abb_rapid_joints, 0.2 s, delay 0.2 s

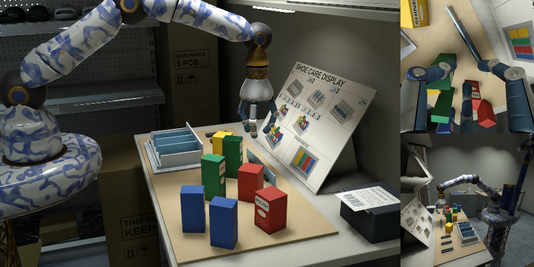R joints 13 50 -7 64 6 67 51, 626 -172 1000, 0 0 -100, 32 -95 0, 40, tips 0 -28 147, 24 14 146, -24 14 146. Torso joints 595. Base. Camera 63 -1067 1388, 38 86 -35, 91 -42 -4
MoveAbsJ [13.5,49.6,-6.7,63.8,5.8,67.0,51.4], vmax, fine, tool0;
g_MoveTo 39.6;
Set_thumb [0.0,-27.8,146.9];
Set_index [24.3,13.6,146.4];
Set_middle [-24.0,13.8,146.4];
Set_torso [594.5];
Set_base [0.0,0.0,0.0];

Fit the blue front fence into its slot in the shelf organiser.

MoveAbsJ [14.3,56.6,-6.4,62.3,5.7,61.1,49.4], vmax, fine, tool0;
Set_thumb [0.0,-27.7,146.8];
Set_index [24.4,13.6,146.3];
Set_middle [-23.7,13.9,146.3];
